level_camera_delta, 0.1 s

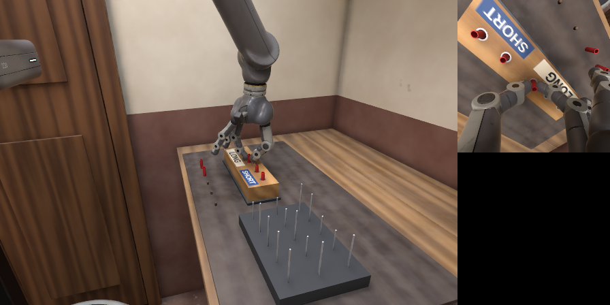R 49 316 713, -7 100 4, -86 -9 51, 4, tips 0 -15 175, 30 98 175, 0 13 178, -30 98 175. Camera 397, -1 40 92, 100 3 0

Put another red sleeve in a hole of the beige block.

R500501500500500500496t500503499i500500500m500494498r500500500
